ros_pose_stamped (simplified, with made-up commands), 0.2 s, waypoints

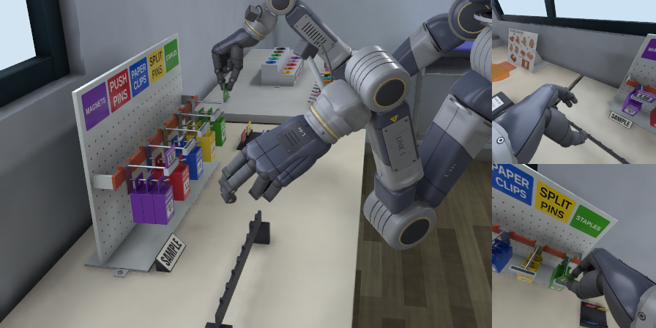R 627 -158 1029, 6 16 -99, 99 -16 4, 0, tips 16 39 124, 17 52 126, 6 45 63, -10 43 56, -22 42 51. L 453 370 1033, 45 -35 -82, -62 -79 0, 59, tips 15 -10 124, 24 -84 125, 6 -84 126, -10 -40 66, -22 -39 59. Base. Camera 283 1089 1388, 22 -89 -40, -97 -22 -3
right_pose: {position: {x: 0.6272, y: -0.1584, z: 1.0290}, orientation: {x: -0.759, y: -0.646, z: -0.075, w: 0.040}}
right_gripper: {position: 0.0000}
right_thumb: {thumb_x: 0.0157, thumb_y: 0.0387, thumb_z: 0.1242}
right_index: {index_x: 0.0173, index_y: 0.0519, index_z: 0.1256}
right_middle: {middle_x: 0.0062, middle_y: 0.0450, middle_z: 0.0629}
right_ring: {ring_x: -0.0101, ring_y: 0.0430, ring_z: 0.0560}
right_little: {little_x: -0.0220, little_y: 0.0420, little_z: 0.0508}
left_pose: {position: {x: 0.4526, y: 0.3698, z: 1.0325}, orientation: {x: 0.902, y: -0.312, z: 0.283, w: 0.097}}
left_gripper: {position: 0.0592}
left_thumb: {thumb_x: 0.0153, thumb_y: -0.0096, thumb_z: 0.1242}
left_index: {index_x: 0.0240, index_y: -0.0837, index_z: 0.1254}
left_middle: {middle_x: 0.0064, middle_y: -0.0837, middle_z: 0.1257}
left_ring: {ring_x: -0.0096, ring_y: -0.0398, ring_z: 0.0660}
left_little: {little_x: -0.0215, little_y: -0.0391, little_z: 0.0591}
base: {forward: 0.0000, left: 0.0000, turn_left: 0.000}

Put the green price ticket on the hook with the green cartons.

right_pose: {position: {x: 0.6266, y: -0.1616, z: 1.0251}, orientation: {x: -0.759, y: -0.646, z: -0.070, w: 0.032}}
right_thumb: {thumb_x: 0.0172, thumb_y: 0.0477, thumb_z: 0.1212}
right_index: {index_x: 0.0185, index_y: 0.0426, index_z: 0.1221}
right_middle: {middle_x: 0.0062, middle_y: 0.0446, middle_z: 0.0629}
right_ring: {ring_x: -0.0104, ring_y: 0.0423, ring_z: 0.0564}
right_little: {little_x: -0.0216, little_y: 0.0420, little_z: 0.0507}
left_pose: {position: {x: 0.4521, y: 0.3697, z: 1.0328}, orientation: {x: 0.902, y: -0.312, z: 0.283, w: 0.096}}
left_gripper: {position: 0.0587}
left_thumb: {thumb_x: 0.0154, thumb_y: -0.0093, thumb_z: 0.1243}
left_index: {index_x: 0.0240, index_y: -0.0831, index_z: 0.1254}
left_middle: {middle_x: 0.0064, middle_y: -0.0839, middle_z: 0.1257}
left_ring: {ring_x: -0.0096, ring_y: -0.0399, ring_z: 0.0658}
left_little: {little_x: -0.0214, little_y: -0.0391, little_z: 0.0591}
base: {forward: 0.0000, left: 0.0001, turn_left: 0.000}
